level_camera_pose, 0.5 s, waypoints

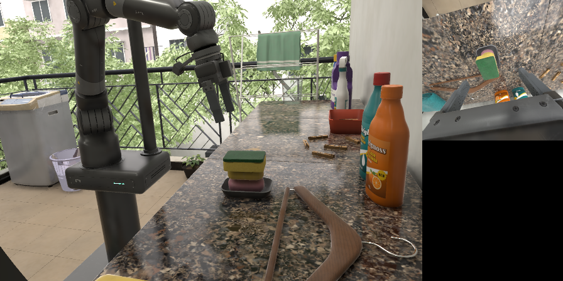R 22 150 766, 23 97 -6, 25 0 97, 110. Camera 352, -2 28 96, 100 7 0
R505537442523597494525500597110

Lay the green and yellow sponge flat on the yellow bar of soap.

done
